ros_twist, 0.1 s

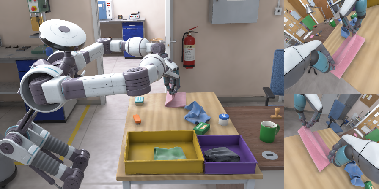R 761 193 106, 0 1 -100, 91 42 1, 0, tips 19 53 152, 32 63 154, 6 61 152. L 777 408 105, 1 0 -100, -82 57 -1, 0, tips 20 -45 154, 27 -65 155, 6 -64 154. Base. Camera 621 -1490 757, -3 93 -37, 100 2 -3

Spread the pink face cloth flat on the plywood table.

right_twist: {linear: {x: 0.070, y: -0.008, z: -0.054}, angular: {x: -0.04, y: 0.08, z: 0.03}}
right_gripper: {position: 0.000}
right_thumb: {thumb_x: 0.000, thumb_y: 0.000, thumb_z: 0.000}
right_index: {index_x: 0.000, index_y: 0.000, index_z: 0.000}
right_middle: {middle_x: 0.000, middle_y: 0.000, middle_z: 0.000}
left_twist: {linear: {x: 0.070, y: -0.007, z: -0.051}, angular: {x: 0.05, y: 0.05, z: -0.01}}
left_gripper: {position: 0.000}
left_thumb: {thumb_x: 0.000, thumb_y: 0.000, thumb_z: 0.000}
left_index: {index_x: 0.000, index_y: 0.000, index_z: 0.000}
left_middle: {middle_x: 0.000, middle_y: 0.000, middle_z: 0.000}
cmd_vel: {linear: {x: 0.000, y: 0.000}, angular: {z: 0.00}}
